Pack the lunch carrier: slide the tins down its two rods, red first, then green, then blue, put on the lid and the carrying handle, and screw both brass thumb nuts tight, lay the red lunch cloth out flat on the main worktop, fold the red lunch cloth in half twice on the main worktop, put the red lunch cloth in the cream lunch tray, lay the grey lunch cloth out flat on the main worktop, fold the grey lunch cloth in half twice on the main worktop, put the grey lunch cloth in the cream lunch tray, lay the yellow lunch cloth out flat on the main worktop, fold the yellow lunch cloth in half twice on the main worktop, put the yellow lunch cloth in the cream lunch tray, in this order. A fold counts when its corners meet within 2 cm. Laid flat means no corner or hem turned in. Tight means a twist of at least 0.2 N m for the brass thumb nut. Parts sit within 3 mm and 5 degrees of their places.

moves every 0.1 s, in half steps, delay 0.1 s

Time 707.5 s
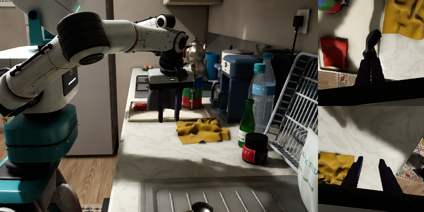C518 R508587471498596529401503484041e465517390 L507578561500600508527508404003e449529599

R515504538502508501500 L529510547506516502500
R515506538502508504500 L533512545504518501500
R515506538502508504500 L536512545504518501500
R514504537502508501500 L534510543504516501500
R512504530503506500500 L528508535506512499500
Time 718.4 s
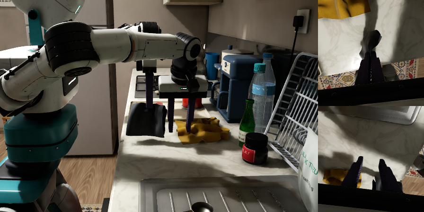C518 R516588453498595531400500494041e461521381 L492585499501599489506489401003e465526576

hold
hold
hold
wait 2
R499502504502496501500 L500500500500506500500
R498504509504490501503 L500500500503512500500
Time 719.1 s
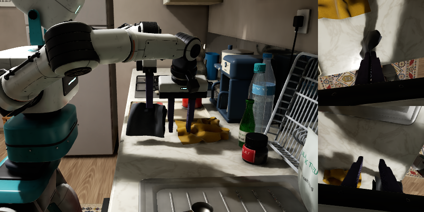C518 R516588453498595531400500494041e461521381 L492585499501599489506489401003e465526576

R497504516507486503500 L500500500503516500500
R496504520511482506504 L501500498503520500500
R495508522513480506500 L502500501503522500500
R496508520513478506500 L502498501503524500500
R495506519512478504500 L500498500501524498500e501498496
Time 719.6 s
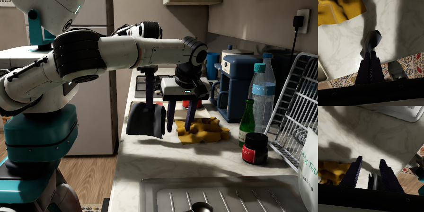C518 R515590457490592538402498480045e464525382 L492585499499600492490492401003e466527574

R495506522512480504505 L500500500501524498500
R495506522513480506500 L498500499503522500500
R495506522512480507500 L500500500504522498500
R494508521511480506500 L500498500504524498500
R495506522512480504504 L500498500503524500500
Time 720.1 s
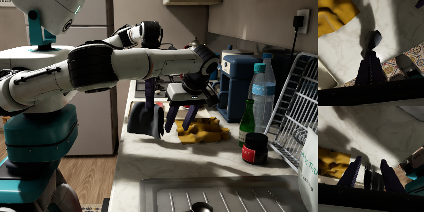C518 R514592463476586545408496460050e470531387 L492585499499600495468495405003e467527572

R496506520512480504500 L500500500503524500500
R495508522513478506500 L500500500503524500500
R495508522513478506500 L500500500503522500500e501496493
R495506522511480506505 L500500500503522500500
R496506520511480506500 L500500500503524497500
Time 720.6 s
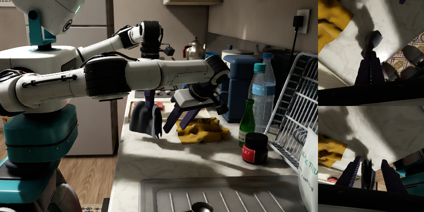C518 R512593469462579549419497442054e475538394 L492585499499600498448497415003e468528570

R496506520512480504500 L500500500503522497500
R496506517510484503500 L500500500503518500500
R496504512507490503500 L500498500502514501500
hold
R500500503500498500500
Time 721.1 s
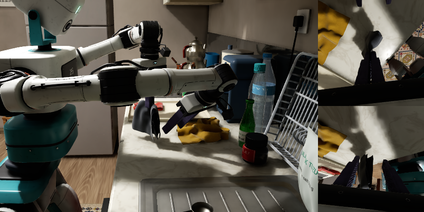C518 R511595473451572549429500429059e479543402 L492584499500600500433500426003e468528569

R500500500
hold
hold
hold
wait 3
R503498497498504499500 L500500500500494500500
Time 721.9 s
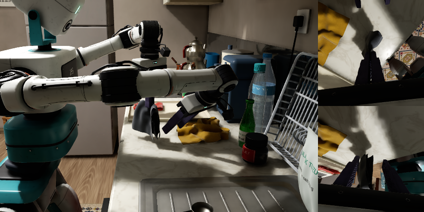C518 R511595474451572548430500429059e480543403 L492584499499600500432500426003e468528569

R503498493497506497500 L500500500500484500500
R504498488497508497500 L500500500501476498500
R509496486495510496497 L501500498501468498500
R508496484494512495500 L500500497500466500500e496488499
R508498484494512495500 L498500499500464500500
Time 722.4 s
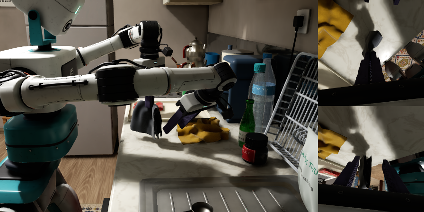C518 R512594471455575549426499433059e478541399 L492584499500600501447501415003e468527569

R507496485494512498500 L500500500500464500500
R507496485494512498500 L501500498500466500500
R507498485494512495500 L501500498500464500500
R507496485494512495497 L500500497500464500500
R506496487494512495500 L498500499500464500500e496488499
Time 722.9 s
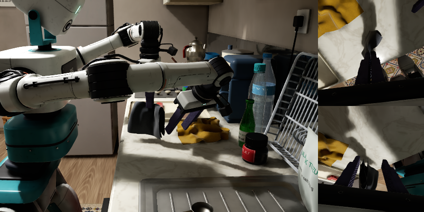C518 R514593467464579549418499442056e475538393 L492585498500600500478500402003e468525569

R506498487494512495500 L500500500500464500500
R505498484493510497500 L501498498498466499500
R507498485494510498500 L501500498500466500500
R504496488495512496500 L501500498500464500500
R503498487494512495497 L500500497501464498500e495488496
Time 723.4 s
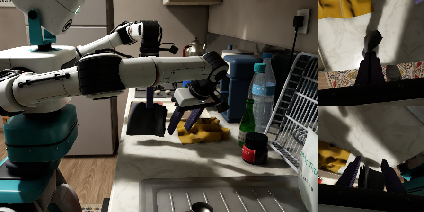C518 R516593463472583548412499452053e472535389 L492584498500600500511500401003e467523568

R503498487494512495500 L498500499501466498500
R504498488495512496500 L500500497500466500500
R504498485494510498500 L501500498500464500500
R503498487494508498500e491484495 L501500498500464500500e495488496
R502498488494508498500 L500500497500464500500
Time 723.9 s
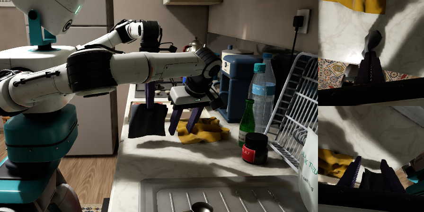C518 R517592459481587546408500462050e469532384 L492585497500600501544500410003e466521567

R502498488494508501497 L500500497500464500500
R504498485494510501500 L503500497500464500500
R504498485496510499500 L503500497500466500500
R501498486494508498500 L500500497500466500500
R500500487494508498500 L500500497500464500500e494486498
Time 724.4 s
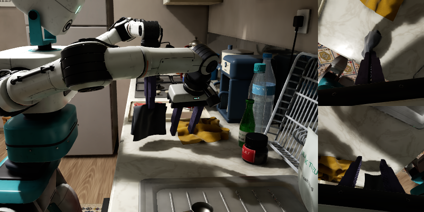C518 R518592456486589543405499470047e466529383 L492585497500600501572500430003e465519566

R502500488496508499500 L500500497500464500500
R503498487496508499497 L501500496500466500500
R503498487494508498500 L501500496500466500500
R502498488493510499496 L501500496498464499500
R502500488494510501500 L500500497498464499500
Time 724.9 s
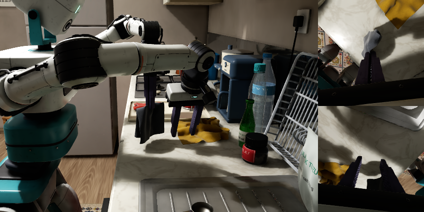C518 R518591452491592539403500478044e464527381 L492585496500600501591500458003e464516565

R502500488496508499500 L501500498500464500500e494488495
R502500488496508499500 L501500496500464500500
R500498490496508499500 L501500496500464500500
R501498493494508498497 L500500497500466500500
R501500493494508498497 L500500497500468500500
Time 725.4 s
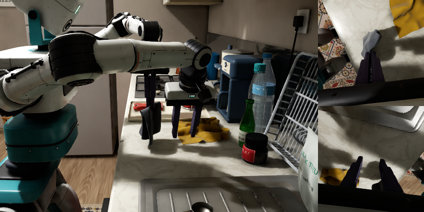C518 R518591449494593536401499486043e462525380 L493585495501600500600500491003e463514564

L500500497500480500500
R500500497499502502500 L501500498
hold
hold
hold
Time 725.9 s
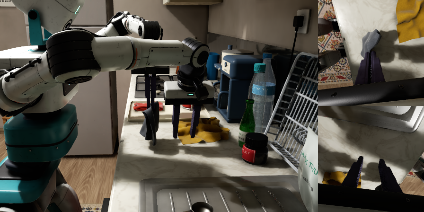C518 R519591448496594533400499490040e462524380 L493585494500600500600500506003e463513563

hold
hold
hold
R500500500498504499500 L500500500500484500500e494490495
R500500497496506499500 L500500497500468500500
